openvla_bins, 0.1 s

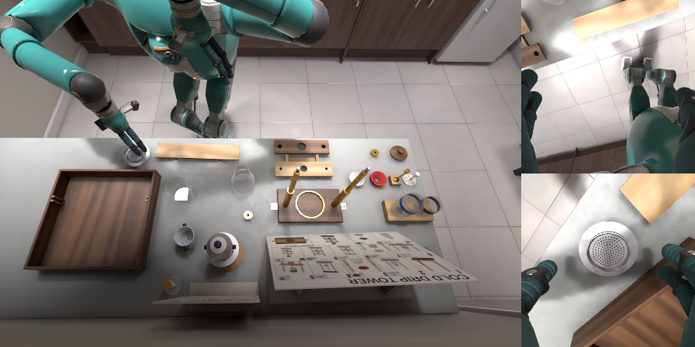R -431 -113 831, -3 42 91, 70 66 -28, 100, tips 0 -59 146, 12 58 147, -12 58 147. L -151 -269 637, -2 41 91, -93 -34 13, 126, tips 0 75 145, 12 -74 147, -12 -74 147. Base. Camera 812, 2 -41 -91

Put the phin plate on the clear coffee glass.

125 134 135 128 130 130 203 128 128 128 128 128 128 128 128 128 128 128 128 128 128 128 255 128 128 128 128 128 128 128 128 128 128 128 128
